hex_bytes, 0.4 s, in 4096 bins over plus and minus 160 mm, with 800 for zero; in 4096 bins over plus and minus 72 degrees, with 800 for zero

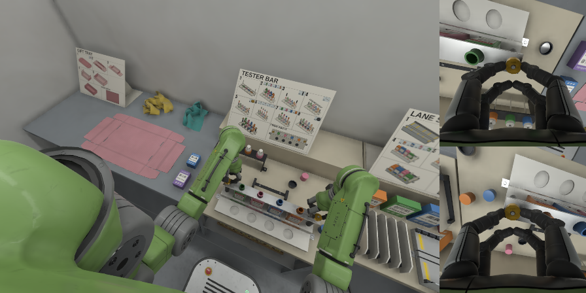R 373 714 228, 0 100 0, -99 0 13, 21, tips 18 -18 147, 18 19 146, -18 7 142, -18 -6 142. L 38 712 378, 0 100 0, -97 0 23, 21, tips 18 19 147, 18 -18 146, -18 -7 143, -18 7 143. Base. Camera 852, 0 80 60, 100 0 0

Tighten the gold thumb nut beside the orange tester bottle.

84A7548028057FED50F3B8017F580C80081180D80080F80D8007F680E84E7548097FA7FFD52F328018188058007DC8058007CD808800831808800800800
